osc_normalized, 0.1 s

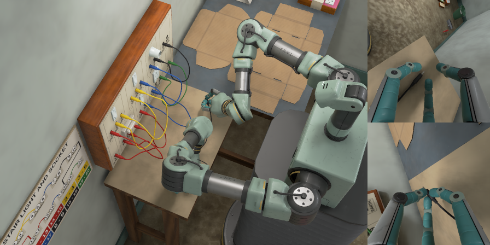R 483 -189 58, 66 -37 -66, -26 71 -65, 7, tips 0 -13 147, 11 4 144, -10 3 144. L 436 188 45, 0 72 -70, 0 70 72, 36, tips 0 26 147, 23 -13 147, -22 -13 147. Base. Camera 155 766 1660, 20 -45 -87, -91 -41 0

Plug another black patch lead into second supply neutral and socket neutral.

[-0.001, 0.013, 0.009, -0.006, -0.019, 0.023, 1.00, 0.000, 0.000, 0.000, 0.000, 0.000, 0.000, 0.000, 0.000, 0.000, 0.003, -0.036, -0.001, 0.000, 0.000, 0.000, 0.49, 0.000, 0.000, 0.000, 0.000, 0.000, 0.000, 0.000, 0.000, 0.000, 0.000, 0.000, 0.000]
